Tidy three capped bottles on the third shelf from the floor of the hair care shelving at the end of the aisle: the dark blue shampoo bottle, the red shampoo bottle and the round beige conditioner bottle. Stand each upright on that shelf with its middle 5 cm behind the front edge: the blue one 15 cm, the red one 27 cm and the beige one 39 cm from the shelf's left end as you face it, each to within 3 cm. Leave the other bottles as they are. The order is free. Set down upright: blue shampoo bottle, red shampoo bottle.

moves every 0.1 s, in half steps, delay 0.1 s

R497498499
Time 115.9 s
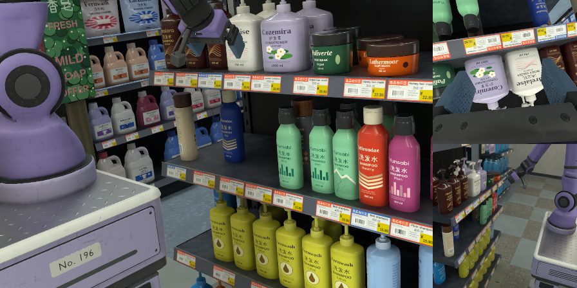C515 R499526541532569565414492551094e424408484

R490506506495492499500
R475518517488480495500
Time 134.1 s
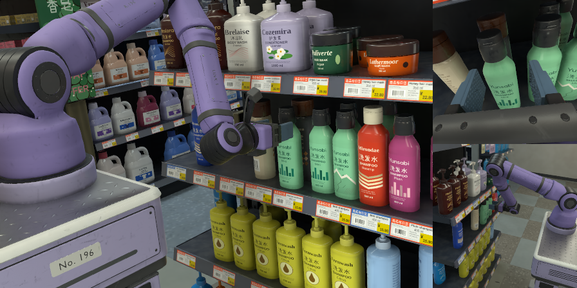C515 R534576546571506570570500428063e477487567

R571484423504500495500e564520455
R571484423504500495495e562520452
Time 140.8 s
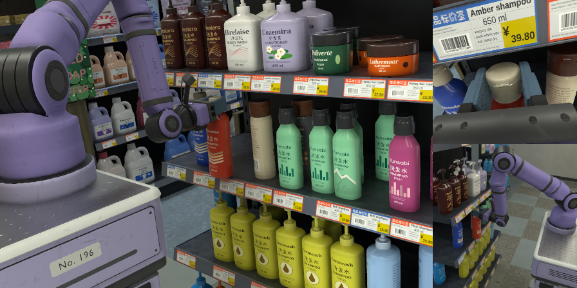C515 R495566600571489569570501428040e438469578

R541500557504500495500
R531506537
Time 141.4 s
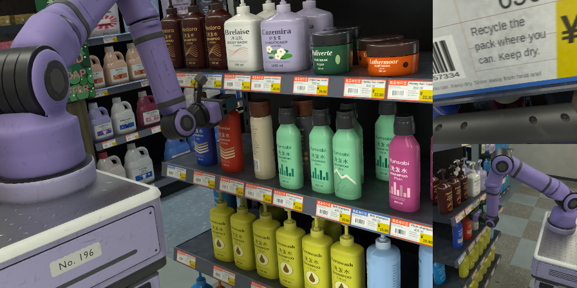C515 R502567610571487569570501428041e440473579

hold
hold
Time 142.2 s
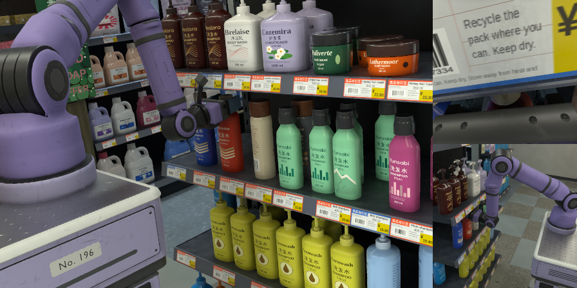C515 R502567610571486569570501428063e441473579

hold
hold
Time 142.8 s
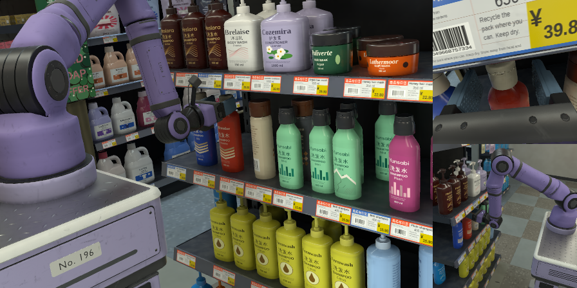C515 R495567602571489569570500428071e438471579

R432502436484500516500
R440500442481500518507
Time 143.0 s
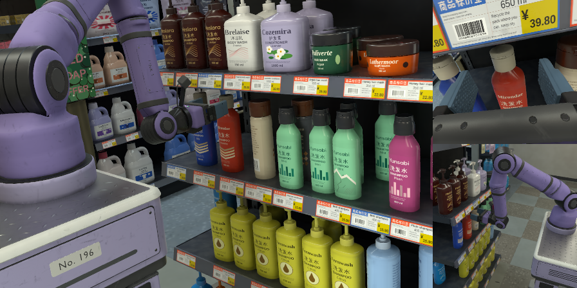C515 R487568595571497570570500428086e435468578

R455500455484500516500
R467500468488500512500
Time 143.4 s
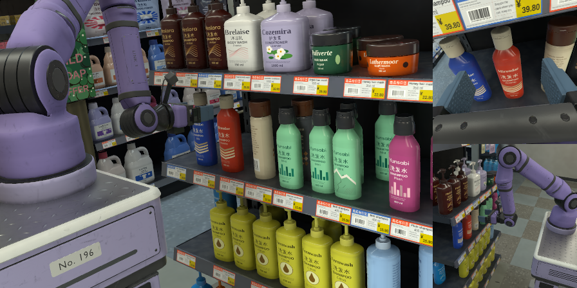C515 R480568588571510569570500428094e432461575

hold
hold
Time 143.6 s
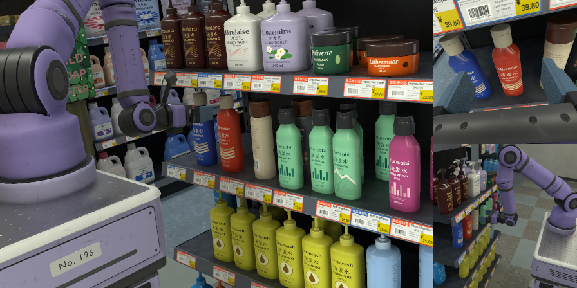C515 R480568588571511569570500428094e432461575

hold
hold
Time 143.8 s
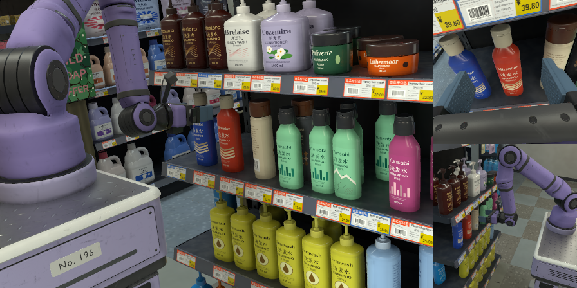C515 R480568588571511569570500428094e432461575

hold
hold
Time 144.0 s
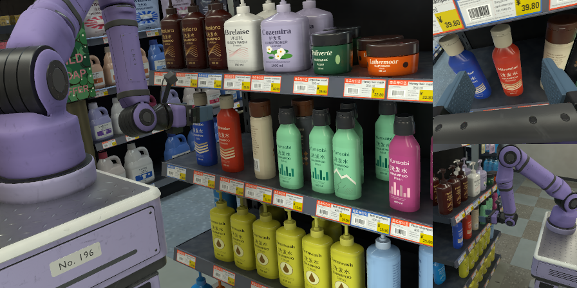C515 R480568588571511569570500428094e432461575

hold
hold
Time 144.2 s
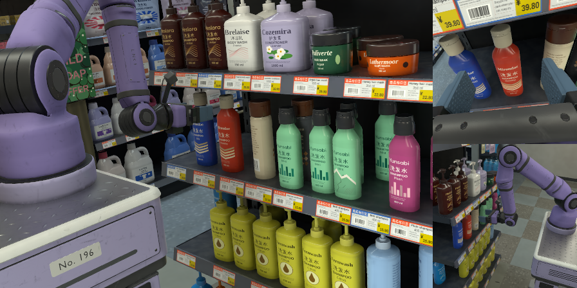C515 R480568588571511569570500428094e432461575

done
